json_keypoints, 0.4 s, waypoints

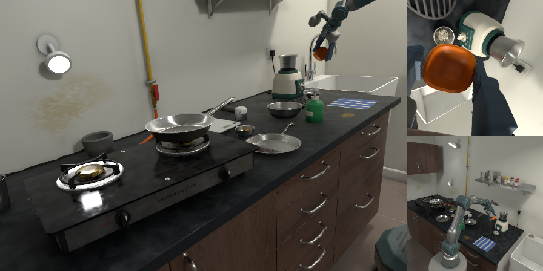R 687 -46 287, 60 -24 -76, 76 -10 64, 79. Base. Camera -133 1592 435, 70 -64 -32, -69 -72 -9
{"arm": {"points": [614.9, -17.7, 378.5, 649.3, -41.2, 255.5, 725.2, -51.5, 318.8]}, "base": [0.0, 0.0, 0.000]}

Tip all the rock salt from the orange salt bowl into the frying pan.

{"arm": {"points": [639.3, -135.1, 353.4, 680.6, -129.7, 232.2, 745.4, -160.9, 286.3]}}
